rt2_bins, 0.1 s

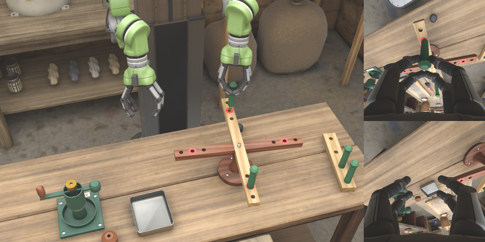R 381 -198 1002, 34 0 -94, 43 89 15, 55, tips 19 -35 146, 18 36 147, -18 35 146, -18 -35 147. L 407 78 1046, 25 -11 -96, 40 92 0, 13, tips 18 15 146, 18 -14 146, -18 -5 143, -18 5 143. Base. Camera 1383 -349 2003, -67 18 -72, 26 97 0

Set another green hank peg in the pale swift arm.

0 128 128 128 128 128 128 144 128 128 128 128 128 128 128 128 128 128 128 128 130 127 126 128 130 128 254 128 128 128 128 128 128 128 128 128 128 128 128 128 128 128
